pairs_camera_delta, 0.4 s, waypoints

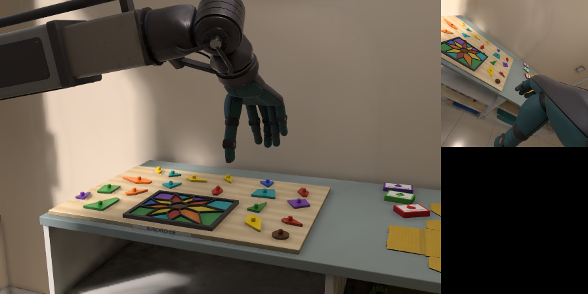R 45 -1 814, 1 97 24, 52 -21 83, 93, tips 15 -10 122, 21 103 119, 4 105 123, -13 105 119, -28 101 98. Base. Camera 489, 0 -97 -24

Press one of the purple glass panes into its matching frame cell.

position x=+3 y=+2 z=-1 rotation rx=+0.1 ry=-0.1 rz=+0.2 | base forward=+2 left=-84 turn_left=+0.2
